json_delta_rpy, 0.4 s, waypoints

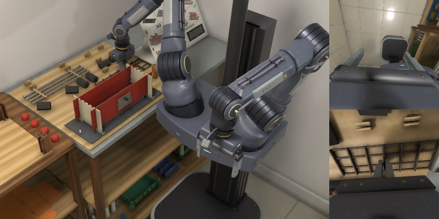R -11 -552 42, 1 0 -100, -100 1 -1, 7. L 385 221 276, 0 0 -100, 0 -100 0, 110. Base. Camera 1134 625 1178, -59 -48 -64, -64 77 2

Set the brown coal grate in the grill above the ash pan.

{"right": {"position": {"x": 0.0, "y": -0.3, "z": 4.7}, "grip": 0.00}, "left": {"position": {"x": 0.1, "y": 0.1, "z": -0.1}, "rotation": {"roll": 0.0, "pitch": 0.1, "yaw": 0.0}}}
